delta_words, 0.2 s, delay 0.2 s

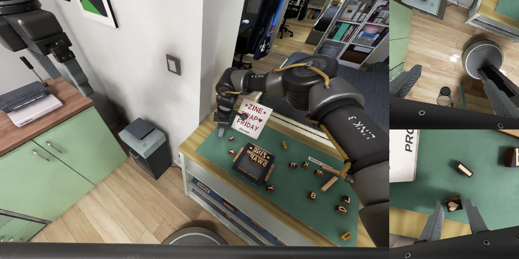R 130 593 484, 0 100 0, -14 0 -99, 37. L -266 182 286, 0 100 0, 85 0 -53, 110. Camera 631, 0 77 64, 100 0 0

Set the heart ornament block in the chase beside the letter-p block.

R down 4 near 1
